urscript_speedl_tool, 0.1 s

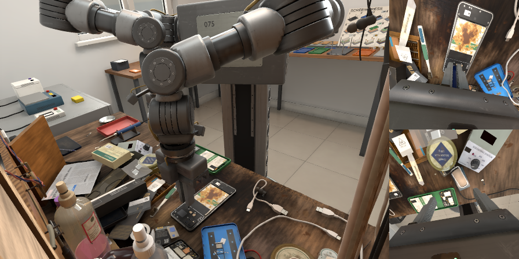R -120 333 636, 0 100 0, -69 0 73, 88. L -61 382 394, 0 100 0, 73 0 -69, 8. Base. Camera 425, -5 47 88, 99 11 0

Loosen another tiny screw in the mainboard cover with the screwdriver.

speedl(in_tool([0.000, 0.000, 0.000, 0.00, 0.00, 0.00]), a=5) # right
rq_move(51) # right
speedl(in_tool([0.000, 0.000, 0.000, 0.00, 0.00, 0.00]), a=5) # left
rq_move(255) # left
set_base([0.000, 0.000, 0.00])
